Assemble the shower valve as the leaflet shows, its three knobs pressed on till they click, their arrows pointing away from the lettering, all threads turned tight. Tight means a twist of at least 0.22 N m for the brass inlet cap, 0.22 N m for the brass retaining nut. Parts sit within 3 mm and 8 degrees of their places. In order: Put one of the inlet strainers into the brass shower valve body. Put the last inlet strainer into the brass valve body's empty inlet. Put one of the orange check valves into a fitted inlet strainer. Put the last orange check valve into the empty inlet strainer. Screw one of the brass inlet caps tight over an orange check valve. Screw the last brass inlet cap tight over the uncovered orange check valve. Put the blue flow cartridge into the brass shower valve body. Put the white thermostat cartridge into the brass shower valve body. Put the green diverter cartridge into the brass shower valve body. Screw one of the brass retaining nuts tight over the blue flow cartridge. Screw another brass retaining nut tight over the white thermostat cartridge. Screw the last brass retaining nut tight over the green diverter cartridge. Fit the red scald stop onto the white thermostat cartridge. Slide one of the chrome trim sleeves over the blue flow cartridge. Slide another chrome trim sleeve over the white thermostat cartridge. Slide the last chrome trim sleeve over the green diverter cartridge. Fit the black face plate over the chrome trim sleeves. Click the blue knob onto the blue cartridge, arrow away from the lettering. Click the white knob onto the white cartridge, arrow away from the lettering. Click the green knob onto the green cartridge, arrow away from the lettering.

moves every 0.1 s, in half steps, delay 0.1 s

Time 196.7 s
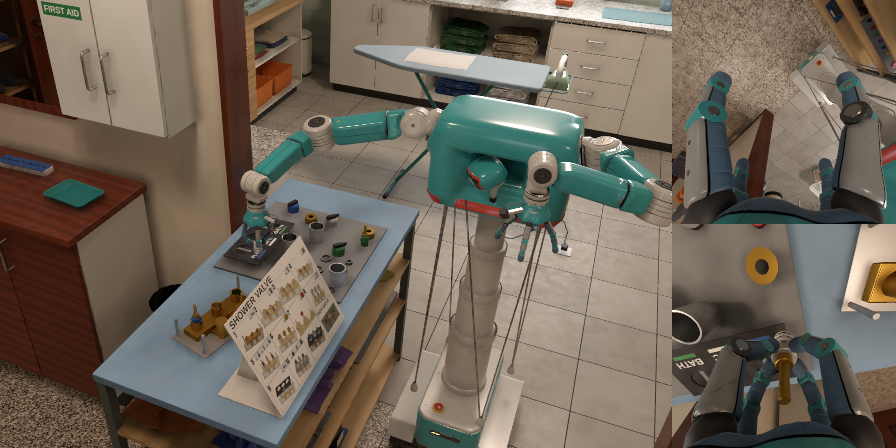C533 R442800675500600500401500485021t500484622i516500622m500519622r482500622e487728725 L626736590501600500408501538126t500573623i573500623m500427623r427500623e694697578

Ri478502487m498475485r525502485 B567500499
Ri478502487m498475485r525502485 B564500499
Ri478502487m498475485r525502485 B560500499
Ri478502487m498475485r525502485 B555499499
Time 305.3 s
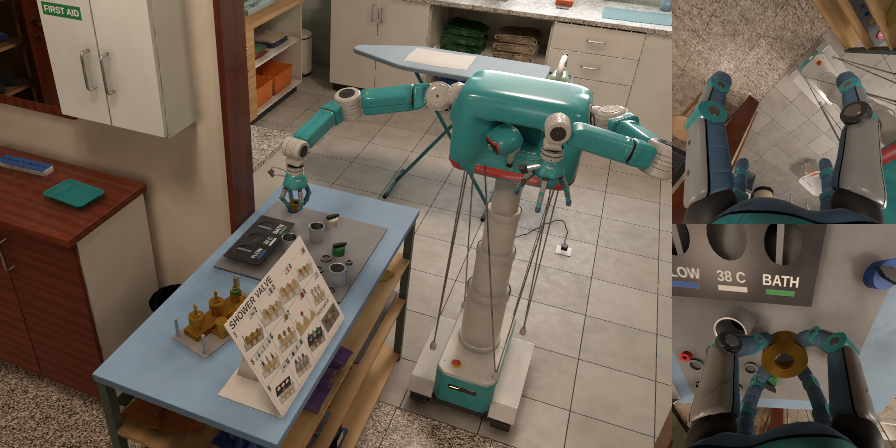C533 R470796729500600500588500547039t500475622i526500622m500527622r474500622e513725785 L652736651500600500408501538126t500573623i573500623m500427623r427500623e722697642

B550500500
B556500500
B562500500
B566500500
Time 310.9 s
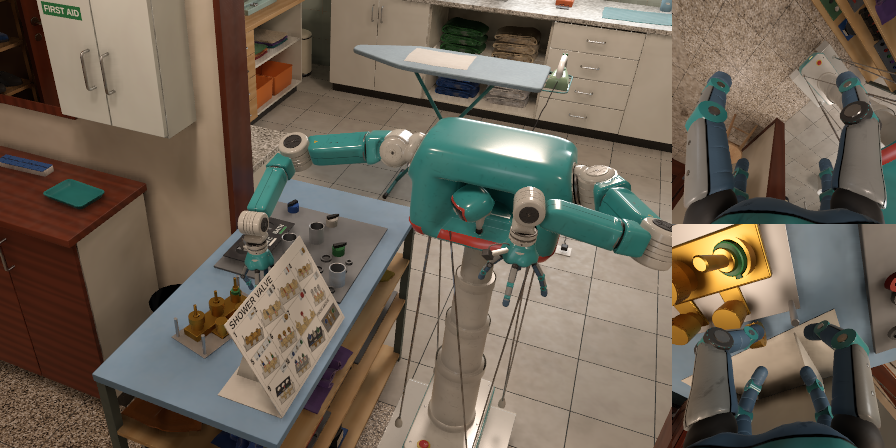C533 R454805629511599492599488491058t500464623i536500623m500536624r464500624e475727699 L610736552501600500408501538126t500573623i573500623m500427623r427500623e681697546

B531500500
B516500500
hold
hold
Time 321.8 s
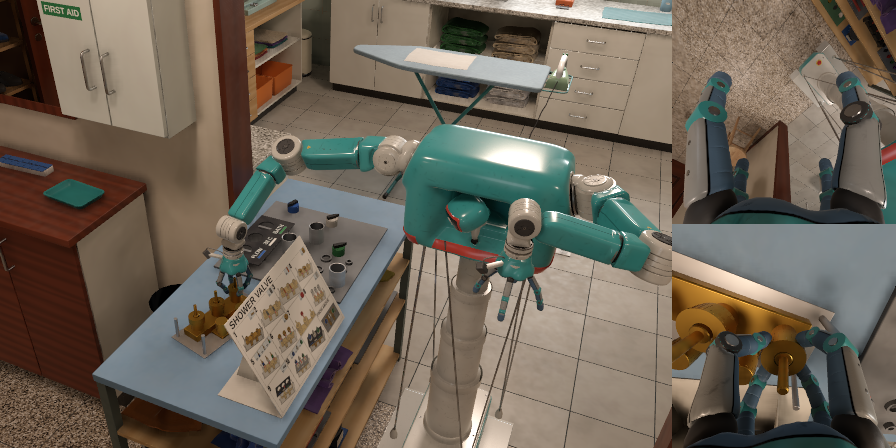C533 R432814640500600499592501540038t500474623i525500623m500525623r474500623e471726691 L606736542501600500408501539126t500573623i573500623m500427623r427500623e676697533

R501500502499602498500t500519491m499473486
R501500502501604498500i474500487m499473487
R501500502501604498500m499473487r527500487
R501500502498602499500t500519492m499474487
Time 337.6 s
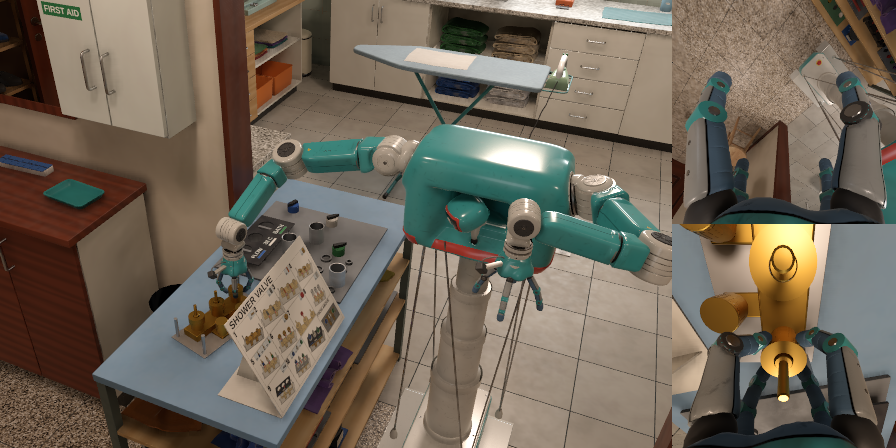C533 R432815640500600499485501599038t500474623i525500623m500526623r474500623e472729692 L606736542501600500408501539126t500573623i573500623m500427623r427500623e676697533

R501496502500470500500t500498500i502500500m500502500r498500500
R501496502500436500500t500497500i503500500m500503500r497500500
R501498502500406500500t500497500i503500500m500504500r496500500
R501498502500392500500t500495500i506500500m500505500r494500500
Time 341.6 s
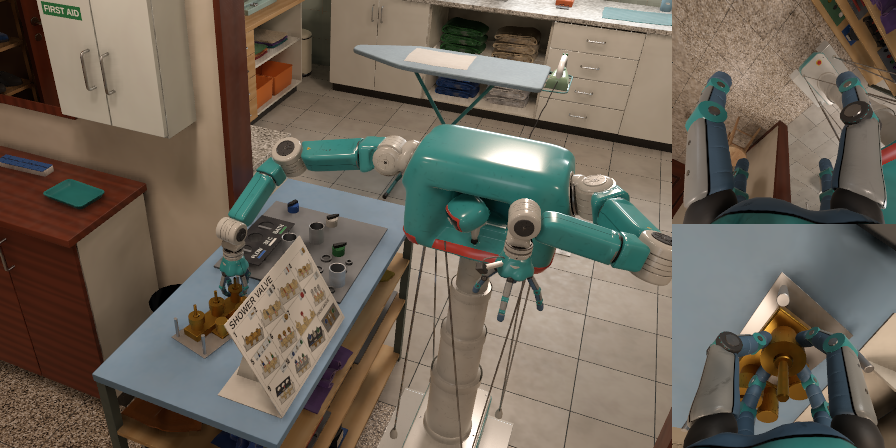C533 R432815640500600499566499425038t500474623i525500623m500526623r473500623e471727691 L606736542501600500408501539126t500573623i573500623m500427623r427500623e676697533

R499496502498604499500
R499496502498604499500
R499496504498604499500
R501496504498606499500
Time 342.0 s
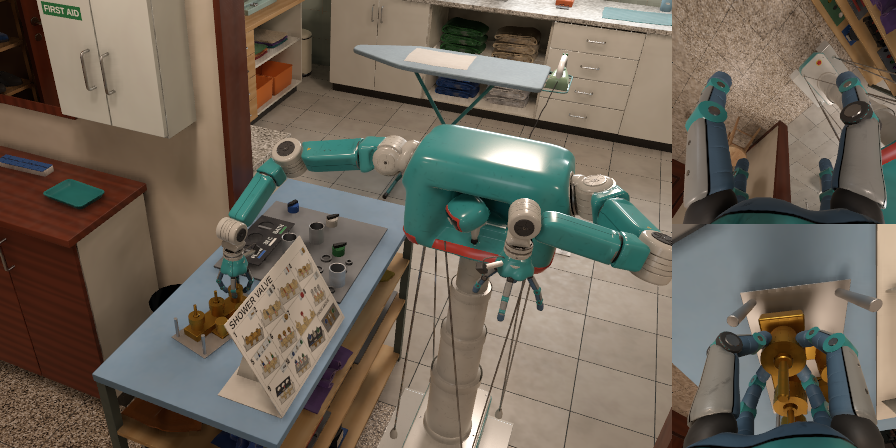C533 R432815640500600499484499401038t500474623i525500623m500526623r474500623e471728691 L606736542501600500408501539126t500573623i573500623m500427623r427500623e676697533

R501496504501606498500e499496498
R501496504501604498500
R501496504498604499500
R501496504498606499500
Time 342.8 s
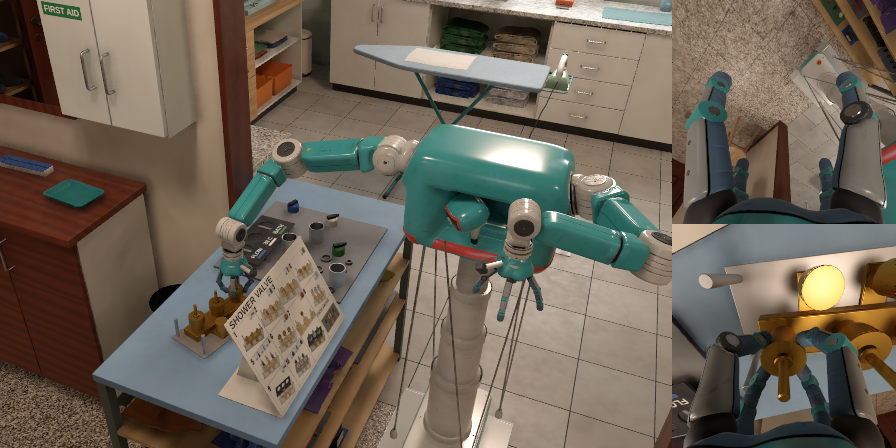C533 R432815639500600499400500505038t500474623i525500623m500526623r474500623e471729691 L606736542501600500408501539126t500573623i573500623m500427623r427500623e676697533

R503494505498604499500
R503494505498606499500e498492501
R503496503500600500500i474499487r525499488
R503494503500562500500i474499487r525499488
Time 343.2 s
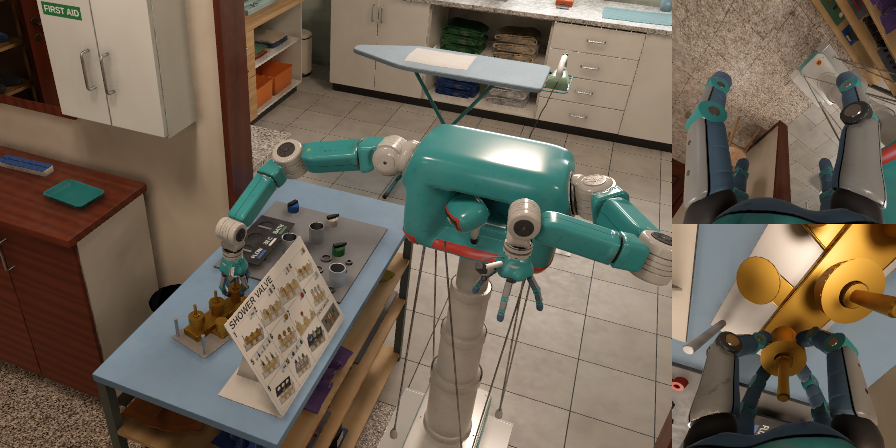C533 R432815640500600499439501579038t500474623i526500623m500526623r474500623e471728691 L606736542501600500408501539126t500573623i573500623m500427623r427500623e676697533

R503494503500524500500i474499487r525499488
Ri474499487r525499488
Ri474499487r525499488
Rt500515494i480499491m500481492r519499492
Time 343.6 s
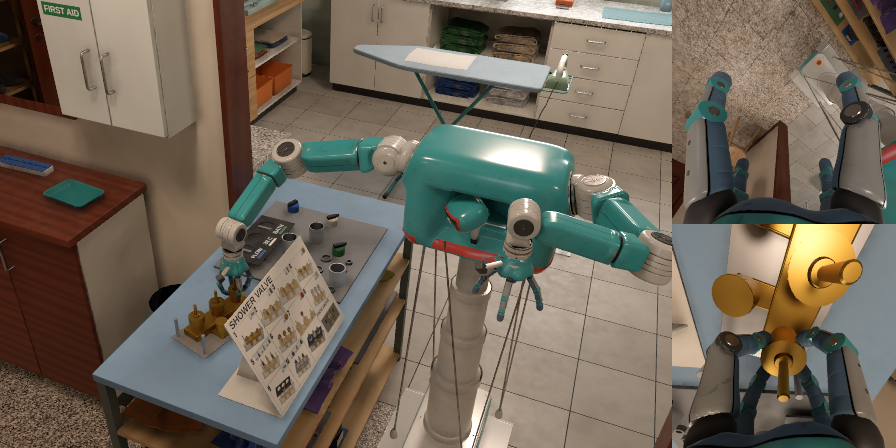C533 R432815640500600499453501588039t500474623i526500623m500526623r474500623e471728691 L606736542501600500408501539126t500573623i573500623m500427623r427500623e676697533

Rt500505498i493500498m500493498r507500498
Rt500499500i501500500m500501500r499500500
Rt500498500i502500500m500502500r498500500
Rt500497500i502500500m500502500r497500500
Rt500496500i502500500m500503500r496500500
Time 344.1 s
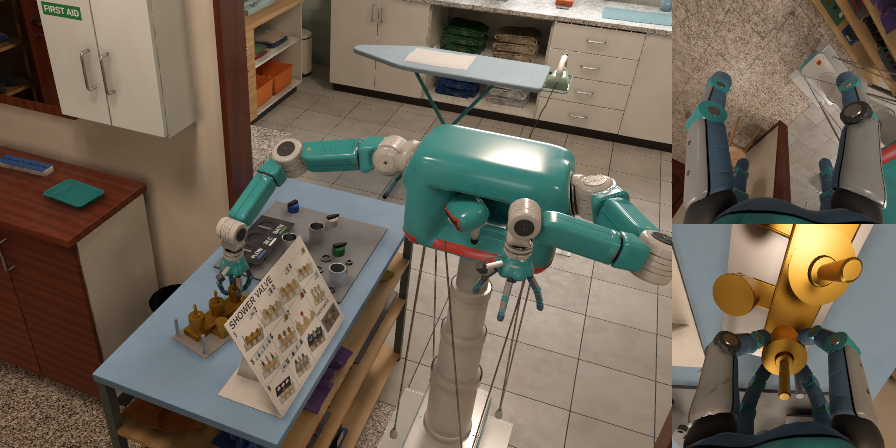C533 R432815640500600499454501589044t500471623i529500624m500529623r472500623e471728692 L606736542501600500408501539126t500573623i573500623m500427623r427500623e676697533

Rt500495500i505500499m500505500r495500500
hold
Ri503500500
hold
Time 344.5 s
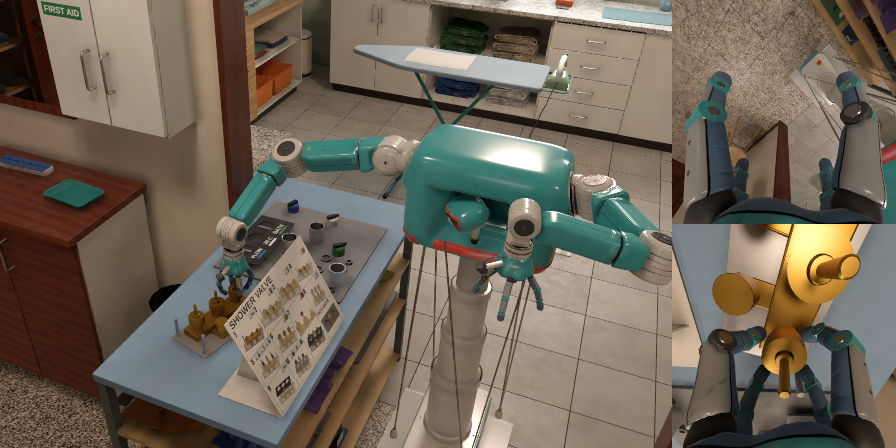C533 R432815640500600499455501589053t500466623i533500623m500533623r467500623e471728692 L606736542501600500408501539126t500573623i573500623m500427623r427500623e676697533

R499496502500496500500r499500500
R499488502500478500500
R500476500500456500500
R502466501500434500500
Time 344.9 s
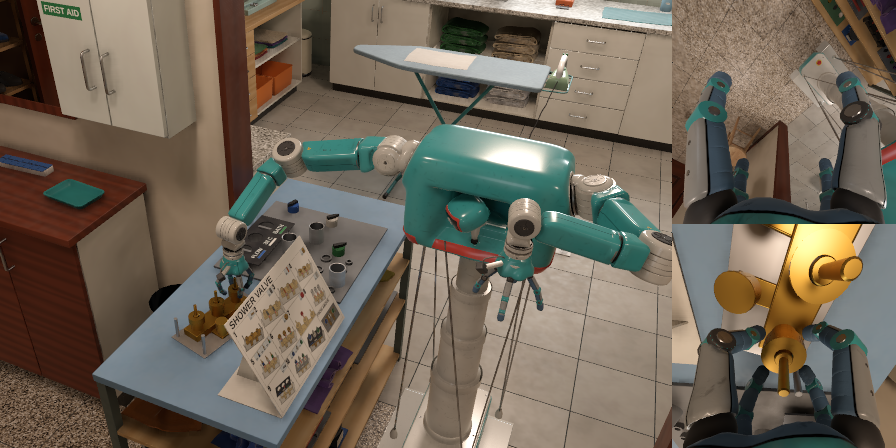C533 R432814640500600499445501584054t500466623i534500623m500534623r466500623e471726692 L606736542501600500408501539126t500573623i573500623m500427623r427500623e676697533

R500458500499418502500
R500456500499410502500
R502456501500410500500
R502456501500410500500
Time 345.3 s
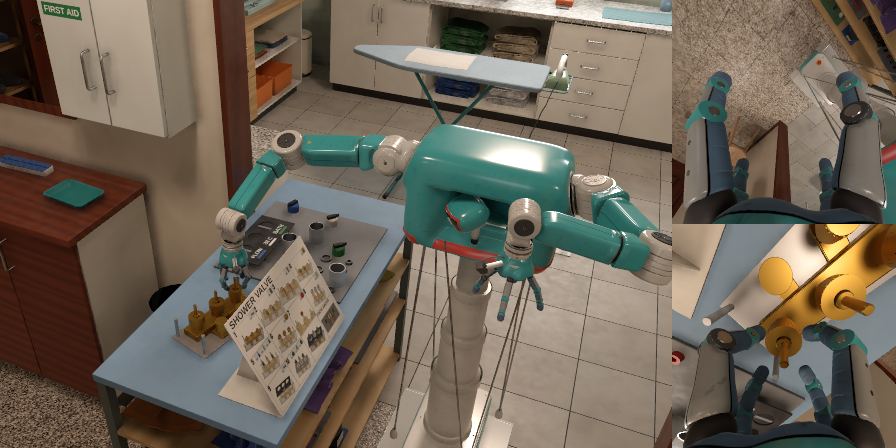C533 R432806640500600499411500545054t500466623i534500623m500534623r466500623e471721693 L606736542501600500408501539126t500573623i573500623m500427623r427500623e676697533

R500458500502414501500
R499464502502428501500
R499472502500446500500
R501486502500470500500
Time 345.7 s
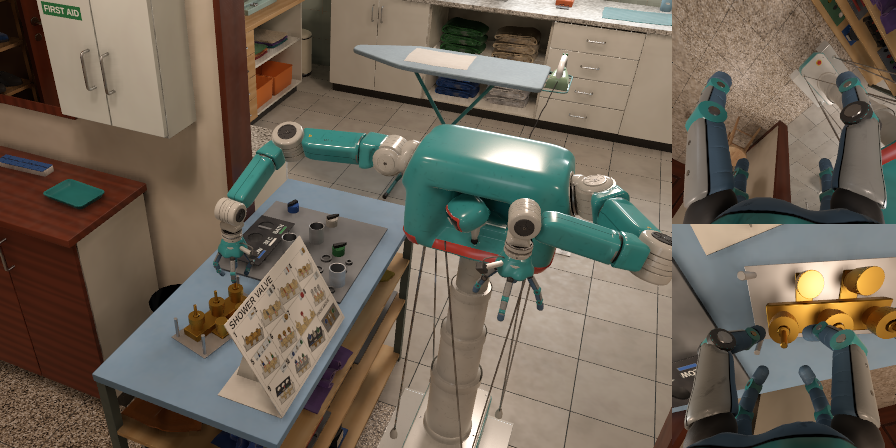C533 R432797640500600499402500480054t500466623i534500623m500534623r466500623e471714695 L606736542501600500408501539126t500573623i573500623m500427623r427500623e676697533

R502494501500490500500
hold
hold
R500498500500500500500t500498500i503500501m500502500r497500501
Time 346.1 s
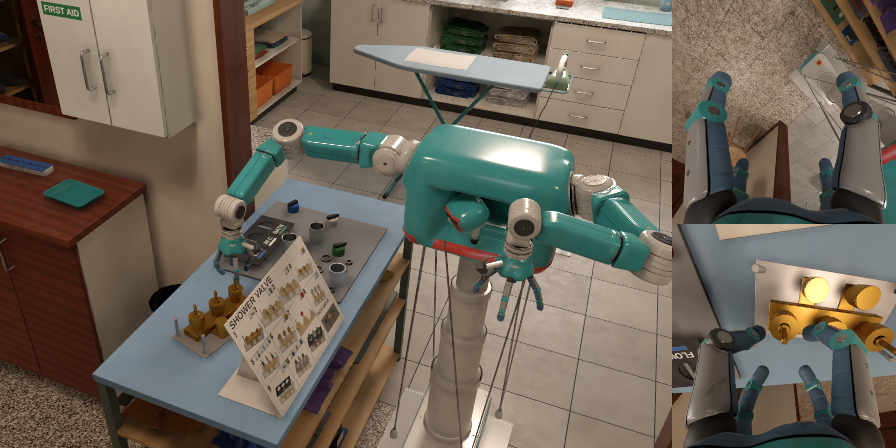C533 R433796640500600499404500471054t500466623i534500623m500534623r466500623e471714695 L606736542501600500408501539126t500573623i573500623m500427623r427500623e676697533

Rt500489503i514500502m500512503r486500502
R499498502t500478503i535500500m500525503r464500500
Rt500468500i552500489m500533500r448500489
Ri546500484m500527497r454500484
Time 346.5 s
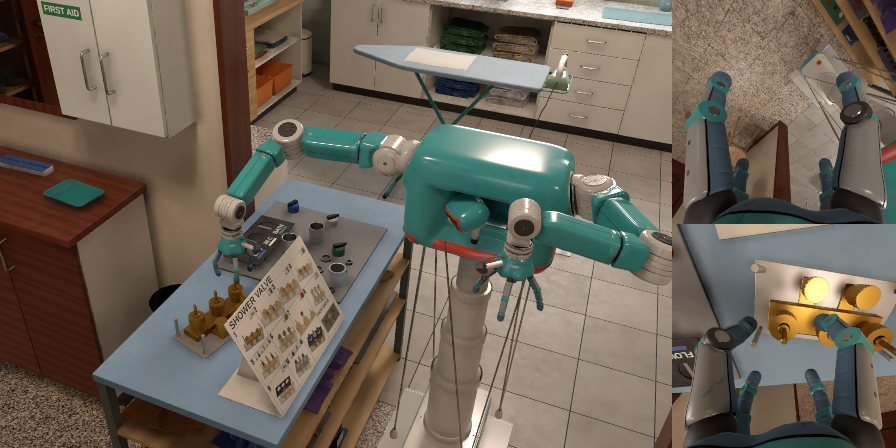C533 R432797640500600499404500471100t500443627i567500625m500556627r433500624e471714695 L606736542501600500408501539126t500573623i573500623m500427623r427500623e676697533

Rt500483496m500516496
Ri512500491r487500491
Ri505500495m500503499
Rt500499500
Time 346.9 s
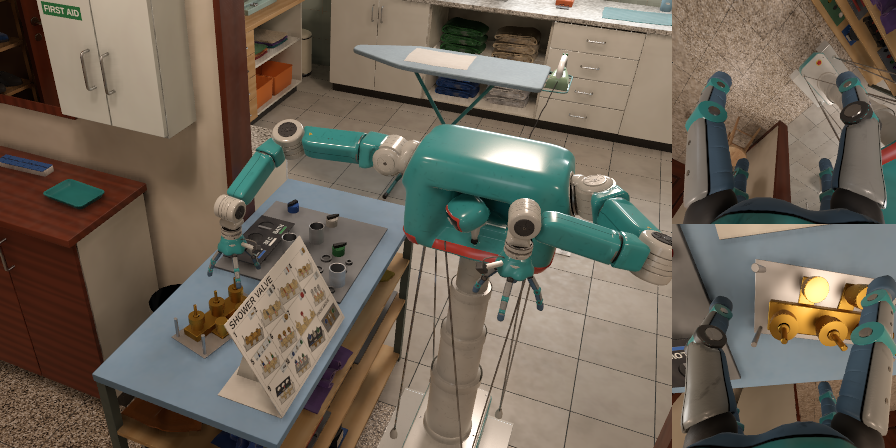C533 R432797640500600499404500471126t500427623i594500610m500572623r405500610e471714695 L606736542501600500408501539126t500573623i573500623m500427623r427500623e676697533

R508496509500490500500t500511500m500491500r499500499
R518498522500470500500t500513500m500488500
R529500536500454500500t500511500m500489500
R537500545500444500500t500508499m500490499
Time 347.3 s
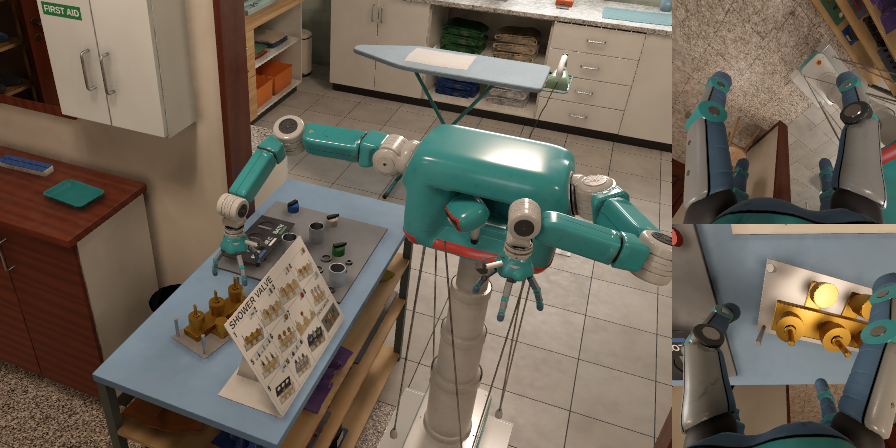C533 R436797644500600499412500453109t500439623i596500608m500561624r405500610e472709698 L606736542501600500408501539126t500573623i573500623m500427623r427500623e676697533

R538500545500440500500t500506500m500489500
R539500543500438500500t500506500m500489500
R541502544500438500500t500506500m500488500
R543506543500438500500t500507500m500488500
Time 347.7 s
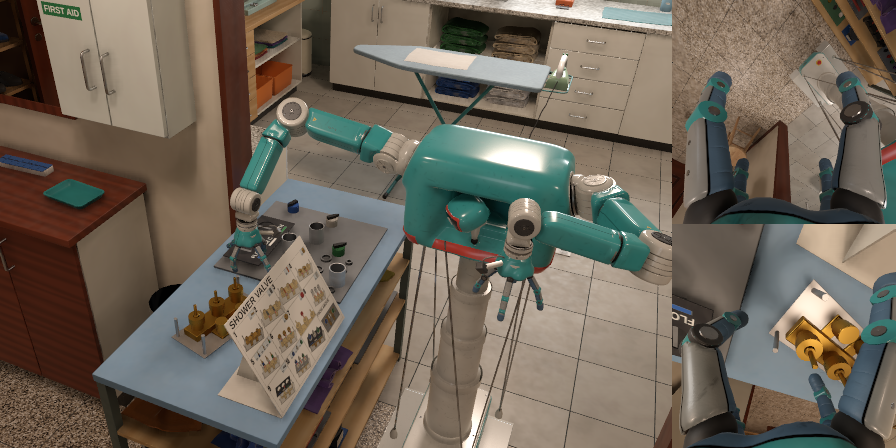C533 R444797654500600499441499419088t500447623i596500608m500548623r405500610e474693697 L606736542501600500408501539126t500573623i573500623m500427623r427500623e676697533

R547508539500442500500t500507500m500488500e507438458
R548510535500446500500t500507500m500488500
R548514529500450500500t500508500m500488500
R548518527500454500500t500508500m500488500
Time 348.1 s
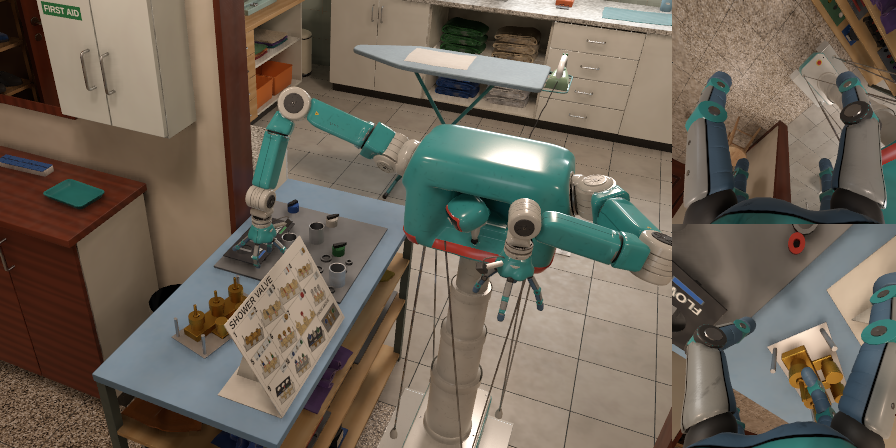C533 R455800661500600499479499402065t500456623i596500608m500534623r405500610e475683690 L606736542501600500408501539126t500573623i573500623m500427623r427500623e676697533

R549520523500456500500t500512500m500494500
R549522519502460501500t500512500m500494500
R550524515502464501500t500512500
R550524515500466500500t500502499m500493498r499500499
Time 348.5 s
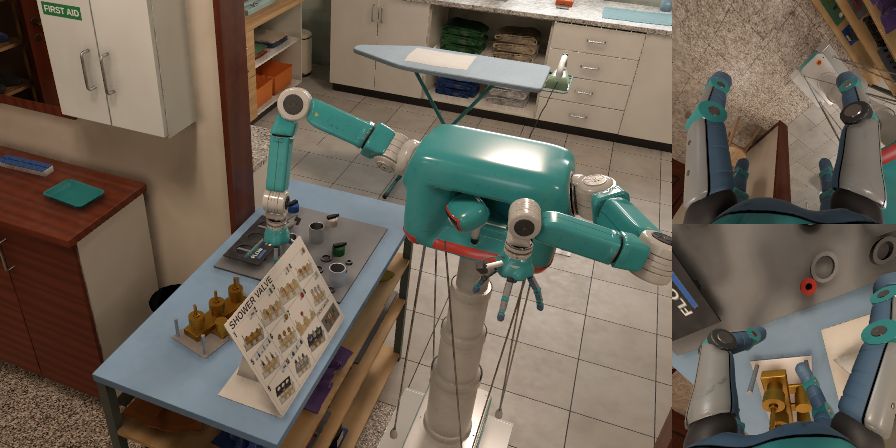C533 R464805665500600500506499400045t500468623i596500608m500527623r405500610e475684690 L606736542501600500408501539126t500573623i573500623m500427623r427500623e676697533

R550524513500468500500t500507497i499500501m500486495r501500501
R550524513500468500500t500503499i500500501m500497499r499500499
R546522512499468502500t500509498i499500501m500492497r500500499
R540520512499472502500t500499502i501500500m500508503r498500498
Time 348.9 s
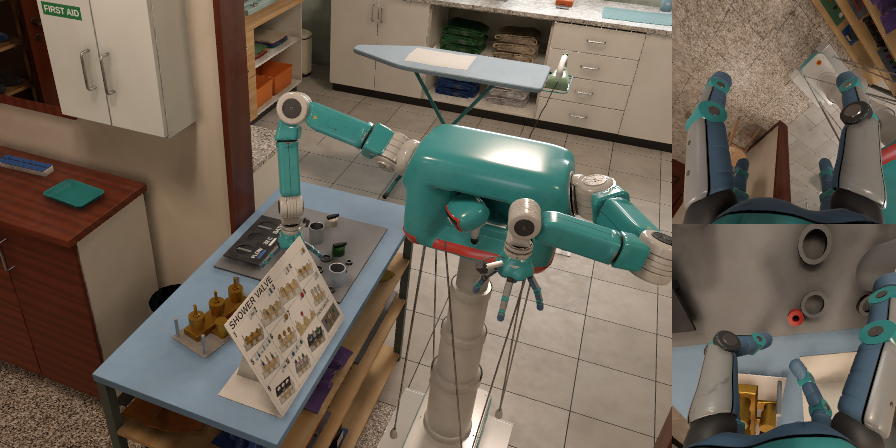C533 R475810668500600499530499405030t500475622i596500608m500518621r406500610e475689695 L606736542501600500408501539126t500573623i573500623m500427623r427500623e676697533

R527512508500480500500t500499502r497500497
R513504504r497500497
Rr497500497
Rm500501500
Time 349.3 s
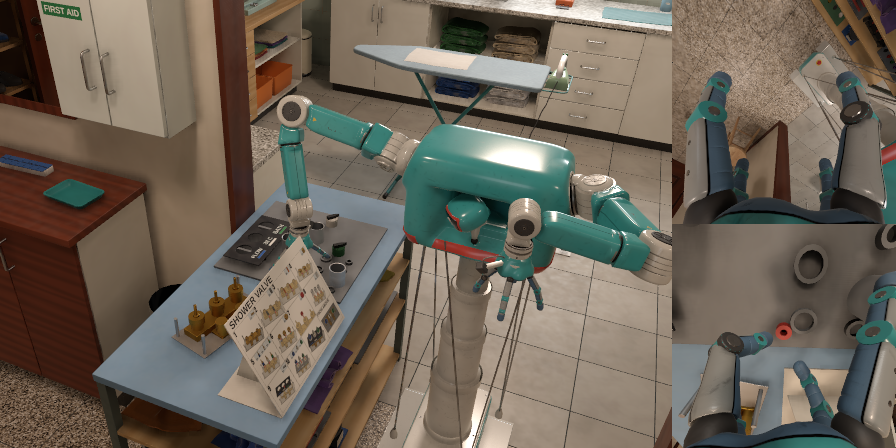C533 R480813669500600499542499409036t500475623i597500608m500525623r407500611e475693699 L606736542501600500408501539126t500573623i573500623m500427623r427500623e676697533

hold
R499508502
R498526501502500501500
R498540501
R499548502
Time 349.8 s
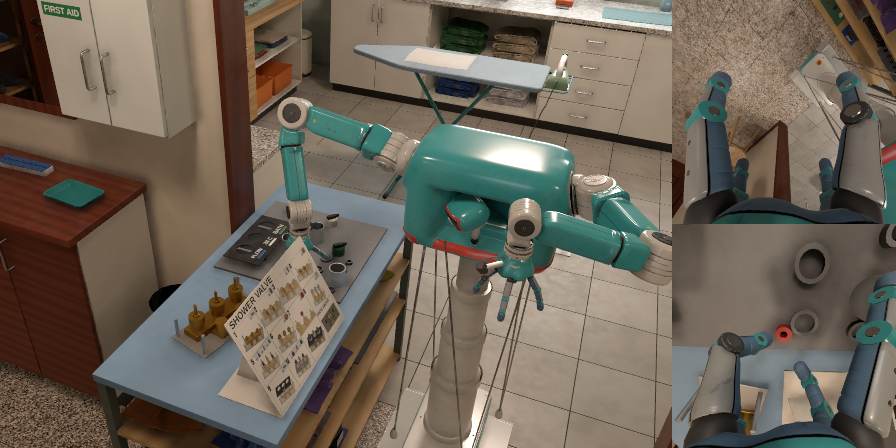C533 R479816669500600500541500409037t500475623i597500608m500525623r407500611e475698702 L606736542500600500408500539126t500573623i573500623m500427623r427500623e676697533

R501546502
R502536501e513558527
R500522500
hold
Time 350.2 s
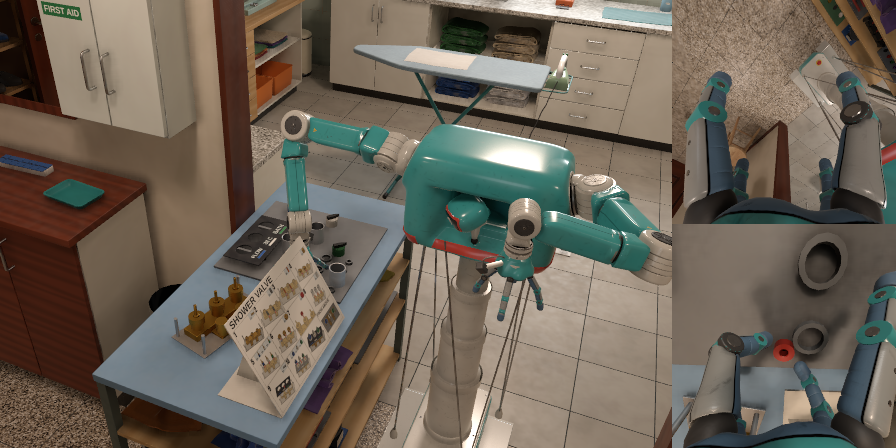C533 R479826669500600500542500409037t500475623i597500608m500525623r407500611e478714711 L606736542501600500408500539126t500573623i573500623m500427623r427500623e676697533

hold
hold
Rt500506500m500495500
hold
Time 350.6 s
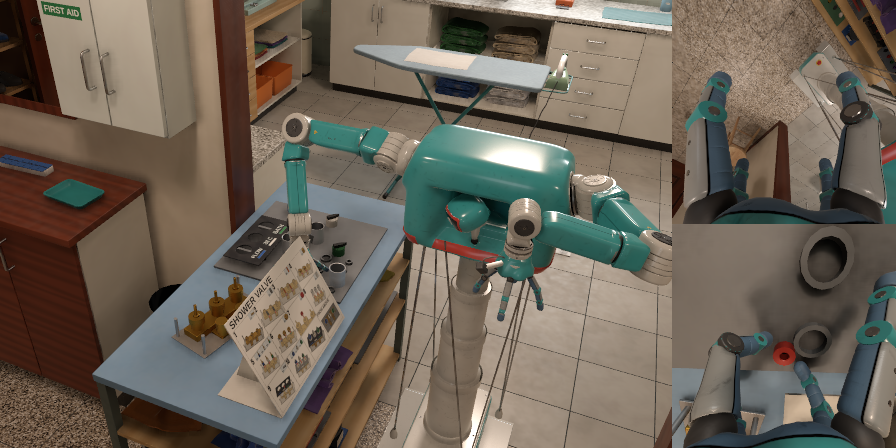C533 R479827669500600500542500409034t500476623i597500608m500524623r407500611e478714711 L606736542501600500408501539126t500573623i573500623m500427623r427500623e676697533

Rt500506500m500495500
Rt500506500m500494500
Rt500506500m500495500
Rt500506500m500494500
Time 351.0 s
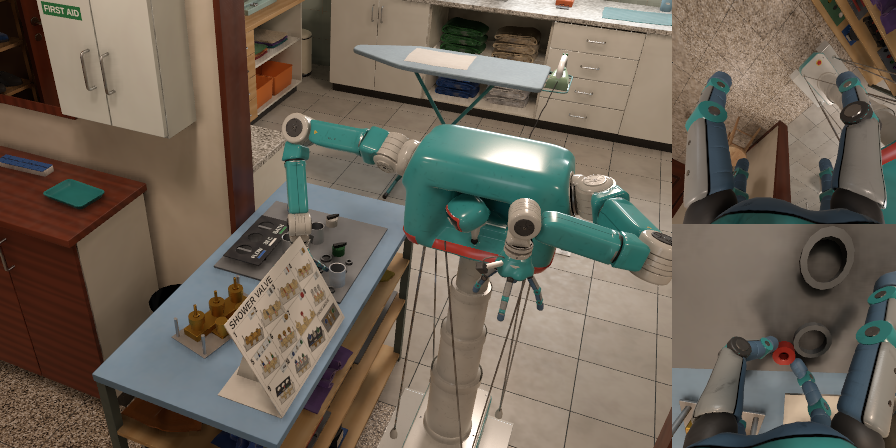C533 R479827669500600500542500409021t500484624i597500608m500519624r407500611e478714711 L606736542501600500408501539126t500573623i573500623m500427623r427500623e676697533

Rt500503498i499500501m500495498
Rt500506496i497500503m500489494r498500499
Rt500511493i495500504m500483490r501500501
Ri495500504m500483491r504500503
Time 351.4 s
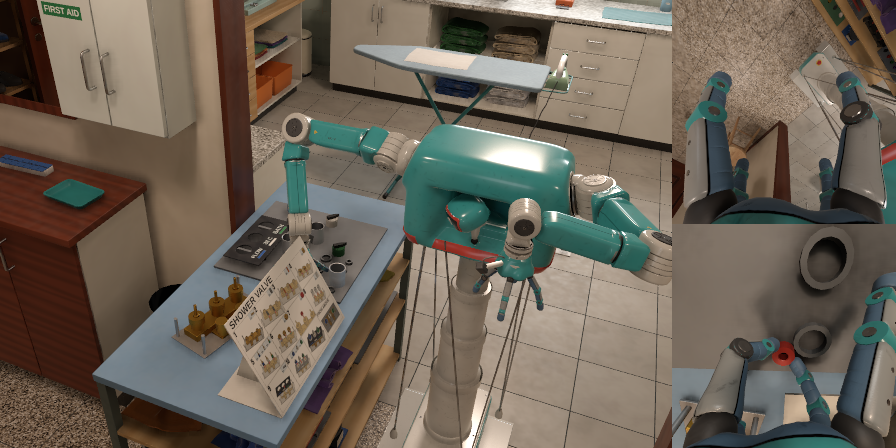C533 R479827669500600500542500409019t500485623i595500609m500517623r407500611e478714711 L606736542501600500408501539126t500573623i573500623m500427623r427500623e676697533

Rt500512494i495500504r506500504
Ri495500504r505500504
Rt500510495i495500504m500487494r506500504
Rt500506497i494500504m500492496r506500504
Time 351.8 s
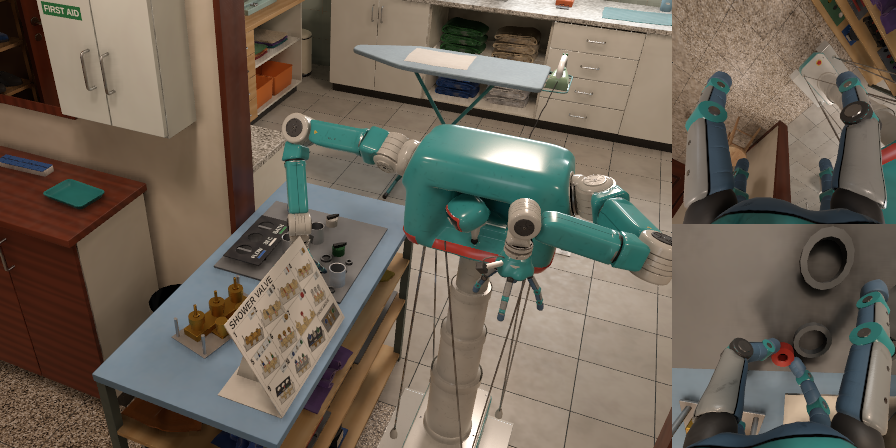C533 R479827669500600500542500409018t500485623i588500615m500516623r413500616e478714711 L606736542501600500408501539126t500573623i573500623m500427623r427500623e676697533

Rt500505498m500493497r503500502
R499486502i498500501r502500501
R499466502i498500501
R500442500i498500501
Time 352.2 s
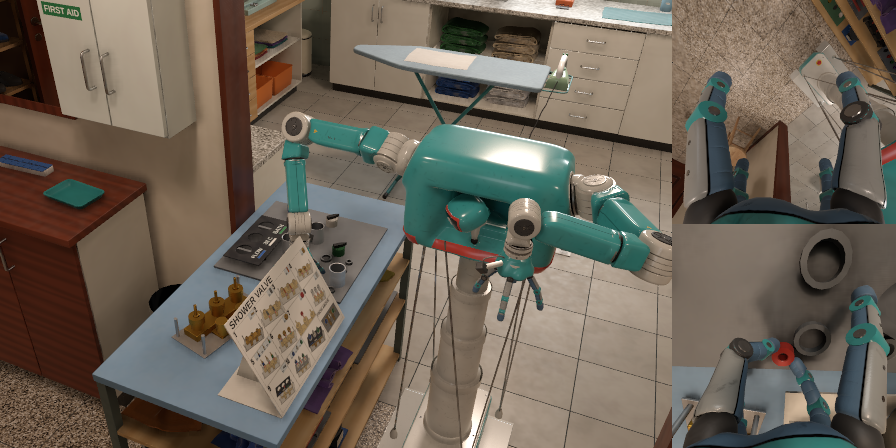C533 R479825669500600500542500409019t500485623i584500618m500517623r417500618e478713710 L606736542501600500408501539126t500573623i573500623m500427623r427500623e676697533

R497422497
R482418490i498500501r501500500 L500498500
R454430480
R428446470t500506497i498500501m500492497r502500501e502440438
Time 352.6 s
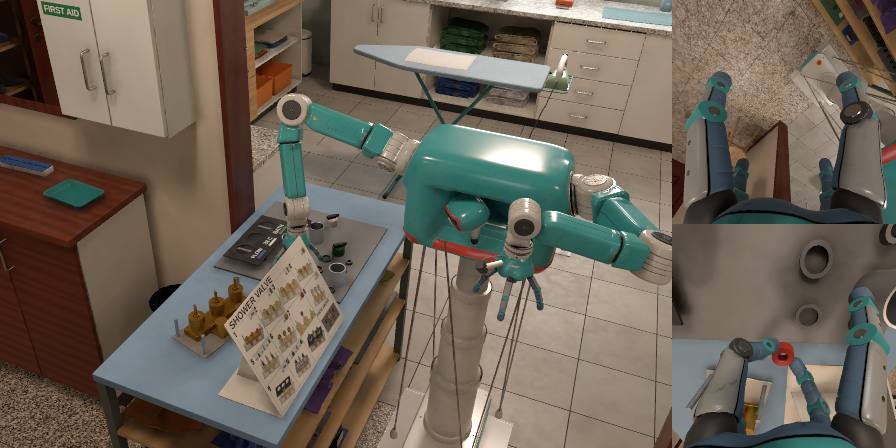C533 R476809668500600500542500409019t500485623i582500619m500517623r418500619e475691697 L606736542501600500408501539126t500573623i573500623m500427623r427500623e676697533

R411460464i498500501r502500501e503480489
R407466461
R407470457m500491496
R406472446500504500500
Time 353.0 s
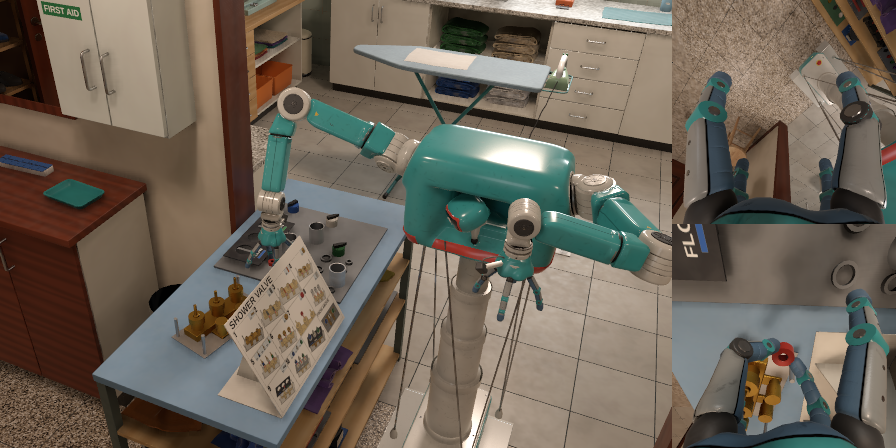C533 R454801658500600500542500409019t500485623i580500620m500517623r420500620e475687693 L606736542500600500408501539126t500573623i573500623m500427623r427500623e676697533

R408478438500508500500
R414484434500510500500t500507497i498500501m500489495r501500501
R422492426500510500500t500508496i497500501m500488494r503500501
R431496418502512501500t500507497i497500502m500489495r503500502
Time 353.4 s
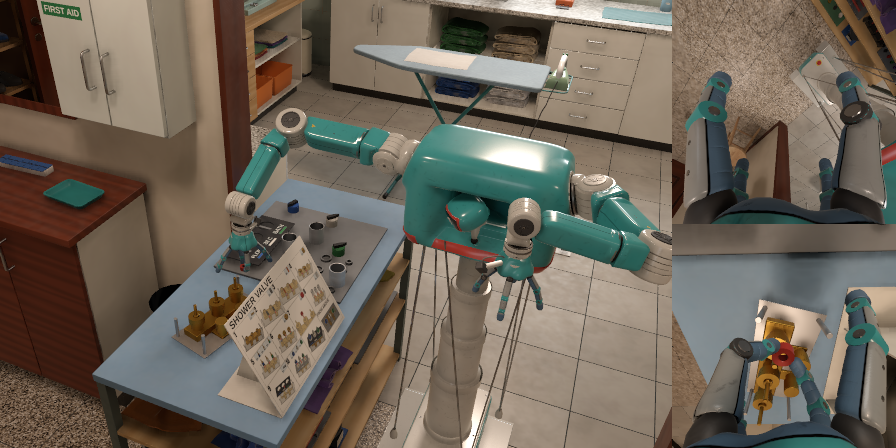C533 R437798645501600499537499407019t500485623i579500620m500517623r420500620e473707700 L606736543500600500408501539126t500573623i573500623m500427623r427500623e676697533

R434496413502512501500t500508496i497500501m500488494r503500501
R440496417499512502500t500509496m500486494r502500501
R454496438499510502500t500511495m500485493
R472496462t500511494m500484492
